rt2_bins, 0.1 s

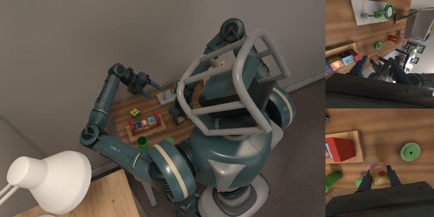R 336 -20 79, 6 10 -99, -3 -99 -10, 39. L 462 37 208, -36 -62 -70, -34 -61 71, 68. Base. Camera -166 327 969, 54 -28 -79, -53 -85 -6

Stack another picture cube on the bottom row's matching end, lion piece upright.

0 138 130 138 138 112 155 178 128 128 128 128 128 128 97 128 128 128
